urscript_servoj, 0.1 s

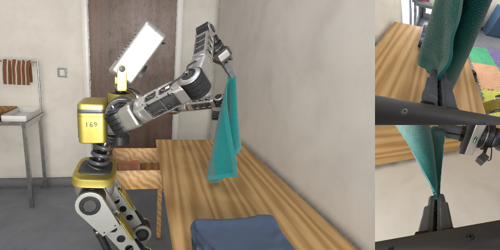R joints 120 26 -67 85 -95 100 56, 492 -84 1291, 62 16 -76, -12 99 11, 3. L joints 77 28 -66 75 128 -67 -61, 514 -11 1050, -11 -90 -42, -99 13 0, 3. Torso joints 376. Base. Camera 89 -1218 1363, 19 95 -24, 98 -19 5
servoj([2.1006, 0.4494, -1.1720, 1.4808, -1.6538, 1.7469, 0.9706]) # right
rq_move(249) # right
servoj([1.3405, 0.4961, -1.1465, 1.3004, 2.2351, -1.1635, -1.0600]) # left
rq_move(248) # left
set_torso([0.376])
set_base([0.000, 0.000, 0.0000])

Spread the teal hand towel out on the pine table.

servoj([2.1014, 0.4487, -1.1725, 1.4804, -1.6545, 1.7480, 0.9728]) # right
rq_move(254) # right
rq_move(255) # left
set_base([0.000, 0.000, -0.0002])
